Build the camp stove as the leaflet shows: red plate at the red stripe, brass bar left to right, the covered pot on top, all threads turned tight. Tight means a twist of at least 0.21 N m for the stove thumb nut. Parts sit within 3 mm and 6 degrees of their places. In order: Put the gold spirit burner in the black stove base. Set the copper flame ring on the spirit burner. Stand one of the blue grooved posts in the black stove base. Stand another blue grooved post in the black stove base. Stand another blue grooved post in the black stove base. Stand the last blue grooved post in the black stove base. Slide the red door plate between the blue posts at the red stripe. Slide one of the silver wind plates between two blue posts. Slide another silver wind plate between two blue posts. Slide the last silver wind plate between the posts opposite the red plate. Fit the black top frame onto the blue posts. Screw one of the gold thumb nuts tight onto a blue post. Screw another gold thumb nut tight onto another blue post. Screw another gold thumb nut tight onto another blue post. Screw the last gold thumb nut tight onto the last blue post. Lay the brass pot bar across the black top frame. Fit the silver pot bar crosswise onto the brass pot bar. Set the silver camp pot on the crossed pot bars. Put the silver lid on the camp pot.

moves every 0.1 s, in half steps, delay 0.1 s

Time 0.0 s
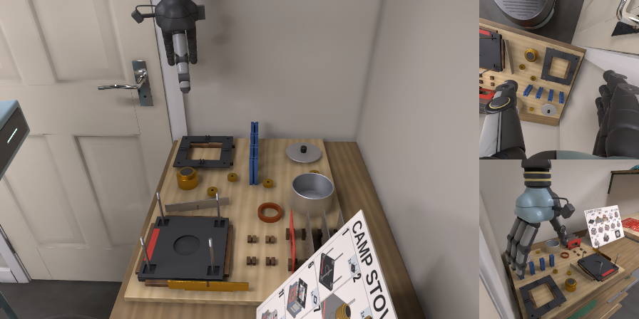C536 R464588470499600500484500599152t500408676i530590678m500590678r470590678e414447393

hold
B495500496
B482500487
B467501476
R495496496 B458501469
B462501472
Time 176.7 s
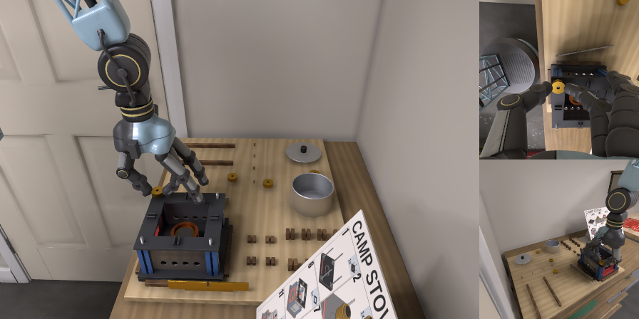C536 R454625398503600500598497483020t500475675i530595676m500519678r470595677e404451389

R502498499500614500500
R501498502498614501500
R501498502498614501500e476518571
R500500500500614500500t500511496m500486495
R500500500500614500500
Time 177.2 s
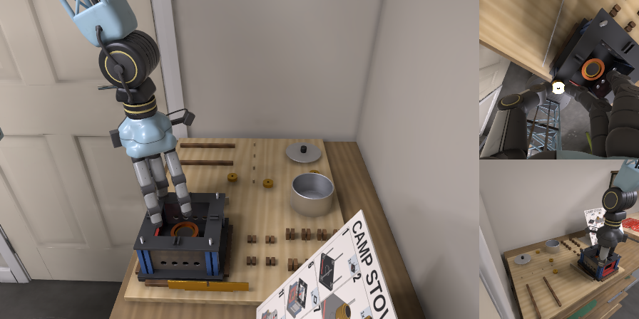C536 R455625398501600497536497407019t500476675i530595676m500519678r470595677e399453404

R500502500498612501500
R500502500498610501500
R500502500500608500500t500506498i500501500m500489496r500501499
R500502500500608500500t500504499i500504498m500492497r500505498
R500502500500596500500t500501500m500495499r500504498
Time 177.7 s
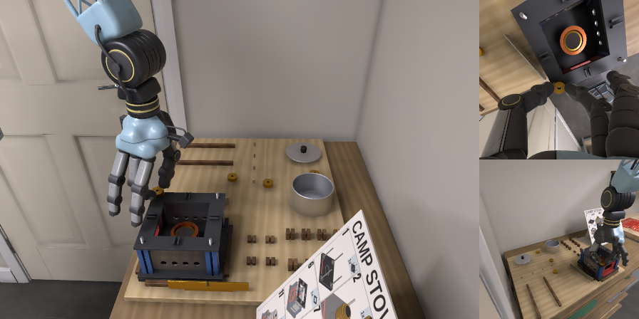C536 R455625398498600498442497419018t500479674i530596676m500521678r470595676e394458419

R498502501498558501500t500501500i500499500m500498500r500499500
Rt500499500m500499500r500496502
Rt500499500m500499499
R497500500501484502500t500498500m500499499r500499501
R497500500500446500500t500498500m500500499e506488478
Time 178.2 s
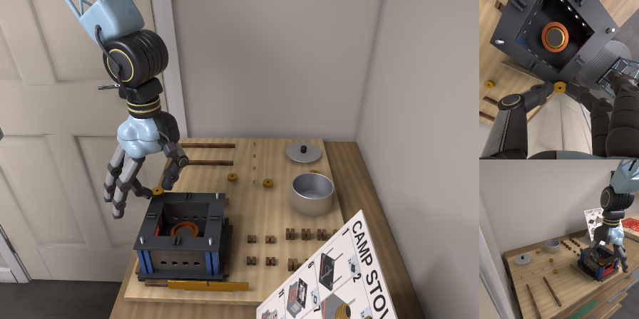C536 R455625398497600498417496444021t500478674i530596675m500523679r470595677e392462425

R499500498500410500500t500495500m500503499
R500500500500392500500t500494501i500511495m500506500r500512493
R502500499500390500500t500494501i500516491r500517491
R500500497500390500500i500516490m500503500r500519489
R499500498500390500500i500516489r500515490
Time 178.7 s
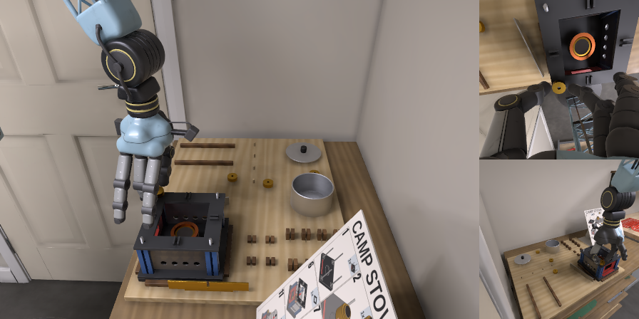C536 R455625398499600497485497401032t500472675i530608669m500528678r470609669e395457416

R500500500500388500500r500512490
R500500500500386500500i500508494
R499498498500386500500i500505496r500505496
R499498498500386500500i500504497r500505496
R499500498500386500500r500505496
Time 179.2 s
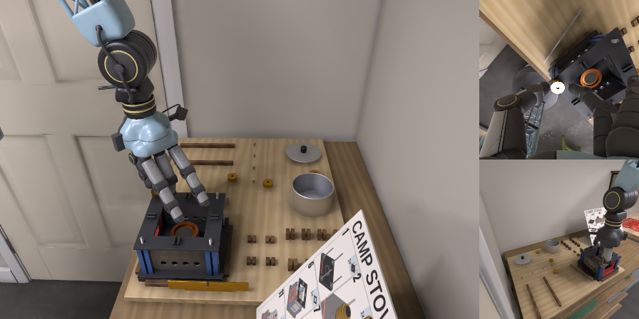C536 R455624398502600498576497435034t500470675i530623658m500528678r470621660e400452401

R500500500500386500500
R500500500500386500500
R500500500501386502500
R499500498501386502500
R502500499500386500500
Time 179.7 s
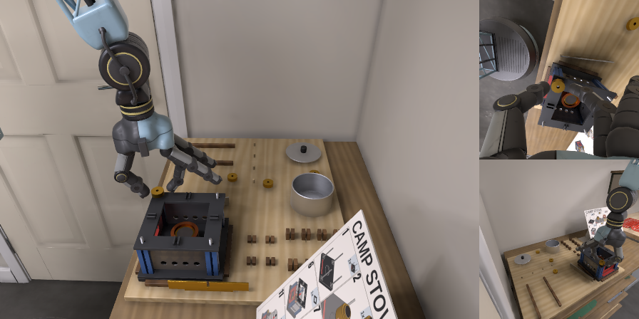C536 R454625398503600501598497522034t500470675i530624657m500528678r470625657e405450386

R500500500500386500500
R498500501500388500500e521504451
R500502500501388502500
R499502498501386502500
R502500499500386500500
